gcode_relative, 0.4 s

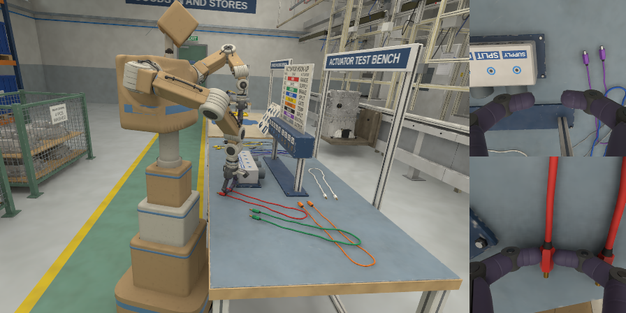R 335 -58 -1, -8 17 -98, -31 -94 -14, 9, tips 0 -13 130, 0 12 129. L 293 363 239, 0 0 -100, -31 95 0, 25, tips 0 21 130, 0 -21 130. Base. Camera 563 -1157 550, -18 93 -32, 98 21 5

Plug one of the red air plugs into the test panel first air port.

T1 G91 G1 X3.3 Y-20.2 Z54.1 A-1.0 B0.6 C-7.6 S0.0
T1 M100 (thumb) 0.0 1.0 0.2
T1 M100 (index) 0.0 -2.7 -0.8
T2 G91 G1 X0.0 Y0.0 Z0.0 A0.0 B0.0 C0.0 S25.1
